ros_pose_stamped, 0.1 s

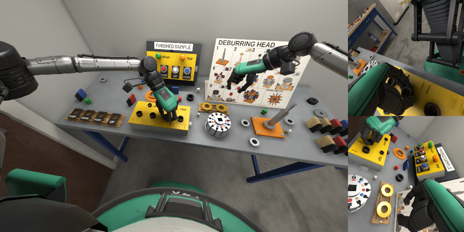R 541 -191 144, 1 1 -100, 36 93 1, 16, tips 15 25 124, 15 68 126, 6 44 74, -10 40 66, -21 39 60. L 402 97 67, 1 5 -100, 57 82 5, 18, tips 16 -29 124, 23 -61 123, 5 -64 123, -10 -43 56, -19 -33 62. Base. Head 9 49. Camera 109 11 489, 58 10 -81, 15 -99 -1
right_pose: {position: {x: 0.5413, y: -0.1906, z: 0.1439}, orientation: {x: 0.184, y: 0.983, z: 0.006, w: 0.002}}
right_gripper: {position: 0.0156}
right_thumb: {thumb_x: 0.0147, thumb_y: 0.0253, thumb_z: 0.1242}
right_index: {index_x: 0.0148, index_y: 0.0683, index_z: 0.1257}
right_middle: {middle_x: 0.0064, middle_y: 0.0435, middle_z: 0.0740}
right_ring: {ring_x: -0.0099, ring_y: 0.0401, ring_z: 0.0657}
right_little: {little_x: -0.0210, little_y: 0.0388, little_z: 0.0598}
left_pose: {position: {x: 0.4022, y: 0.0970, z: 0.0671}, orientation: {x: -0.297, y: -0.955, z: -0.026, w: 0.005}}
left_gripper: {position: 0.0180}
left_thumb: {thumb_x: 0.0162, thumb_y: -0.0291, thumb_z: 0.1238}
left_index: {index_x: 0.0229, index_y: -0.0605, index_z: 0.1234}
left_middle: {middle_x: 0.0051, middle_y: -0.0636, middle_z: 0.1232}
left_ring: {ring_x: -0.0102, ring_y: -0.0432, ring_z: 0.0561}
left_little: {little_x: -0.0194, little_y: -0.0333, little_z: 0.0619}
base: {forward: 0.0000, left: 0.0000, turn_left: 0.000}
head: {pan: 0.149, tilt: 0.859}

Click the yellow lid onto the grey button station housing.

right_pose: {position: {x: 0.5442, y: -0.1904, z: 0.1430}, orientation: {x: 0.184, y: 0.983, z: 0.006, w: 0.001}}
right_gripper: {position: 0.0150}
right_thumb: {thumb_x: 0.0146, thumb_y: 0.0254, thumb_z: 0.1242}
right_index: {index_x: 0.0146, index_y: 0.0678, index_z: 0.1257}
right_middle: {middle_x: 0.0063, middle_y: 0.0437, middle_z: 0.0742}
right_ring: {ring_x: -0.0099, ring_y: 0.0402, ring_z: 0.0652}
right_little: {little_x: -0.0207, little_y: 0.0388, little_z: 0.0599}
left_pose: {position: {x: 0.4040, y: 0.0995, z: 0.0643}, orientation: {x: -0.297, y: -0.955, z: -0.030, w: 0.008}}
left_gripper: {position: 0.0034}
left_thumb: {thumb_x: 0.0176, thumb_y: -0.0556, thumb_z: 0.1141}
left_index: {index_x: 0.0214, index_y: -0.0527, index_z: 0.1215}
left_middle: {middle_x: 0.0053, middle_y: -0.0520, middle_z: 0.1185}
left_ring: {ring_x: -0.0103, ring_y: -0.0430, ring_z: 0.0556}
left_little: {little_x: -0.0186, little_y: -0.0333, little_z: 0.0619}
base: {forward: 0.0003, left: 0.0000, turn_left: 0.000}
head: {pan: 0.148, tilt: 0.857}
